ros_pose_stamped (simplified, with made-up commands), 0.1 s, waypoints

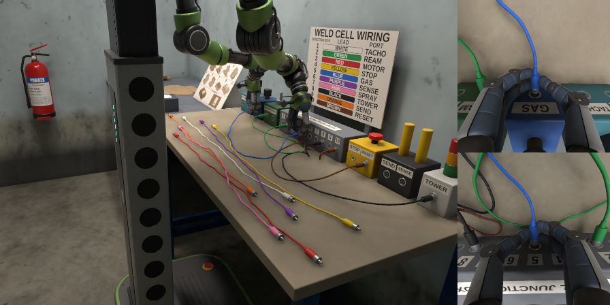R 460 13 48, 0 0 -100, -6 100 0, 8, tips 0 -12 144, 12 13 146, -12 12 146. L 453 373 48, -1 0 -100, 7 100 0, 8, tips 0 15 144, 12 -10 145, -12 -9 145. Base. Camera -262 -988 436, 38 85 -37, 92 -40 2
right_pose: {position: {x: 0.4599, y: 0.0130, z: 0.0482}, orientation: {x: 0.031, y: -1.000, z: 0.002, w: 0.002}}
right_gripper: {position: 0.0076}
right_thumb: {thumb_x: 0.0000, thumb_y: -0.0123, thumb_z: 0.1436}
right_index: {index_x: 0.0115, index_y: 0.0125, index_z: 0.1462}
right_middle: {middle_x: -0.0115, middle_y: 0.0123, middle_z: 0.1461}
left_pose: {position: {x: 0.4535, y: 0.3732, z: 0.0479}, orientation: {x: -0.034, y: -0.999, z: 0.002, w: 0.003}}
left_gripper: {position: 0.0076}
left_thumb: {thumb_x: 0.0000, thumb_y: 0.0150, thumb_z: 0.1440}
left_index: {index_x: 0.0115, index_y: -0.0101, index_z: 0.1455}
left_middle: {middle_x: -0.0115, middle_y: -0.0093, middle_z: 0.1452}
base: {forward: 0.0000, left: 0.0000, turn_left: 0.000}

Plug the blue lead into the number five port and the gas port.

right_pose: {position: {x: 0.4680, y: 0.0130, z: 0.0487}, orientation: {x: 0.028, y: -1.000, z: -0.002, w: 0.002}}
right_gripper: {position: 0.0000}
right_thumb: {thumb_x: 0.0000, thumb_y: 0.0129, thumb_z: 0.1296}
right_index: {index_x: 0.0115, index_y: -0.0099, index_z: 0.1347}
right_middle: {middle_x: -0.0115, middle_y: -0.0112, middle_z: 0.1346}
left_pose: {position: {x: 0.4622, y: 0.3742, z: 0.0491}, orientation: {x: -0.028, y: -1.000, z: 0.001, w: 0.000}}
left_gripper: {position: 0.0001}
left_thumb: {thumb_x: 0.0000, thumb_y: -0.0109, thumb_z: 0.1300}
left_index: {index_x: 0.0115, index_y: 0.0124, index_z: 0.1335}
left_middle: {middle_x: -0.0115, middle_y: 0.0110, middle_z: 0.1348}
base: {forward: 0.0006, left: -0.0001, turn_left: 0.001}
